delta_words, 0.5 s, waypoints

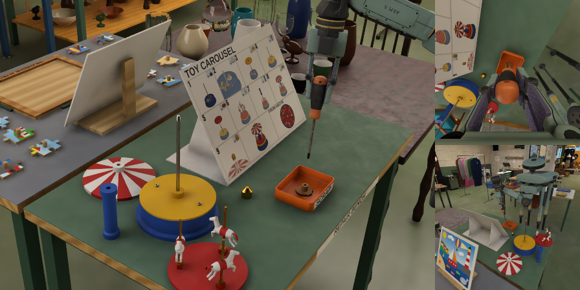R 261 602 1232, -6 98 -17, 97 1 -26, 31. Base. Camera 835, 2 52 85, 100 -4 0

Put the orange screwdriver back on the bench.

R right 79 down 61 away 49 tipnear 4 cw 10 tipleft 1 close 9 B500500500
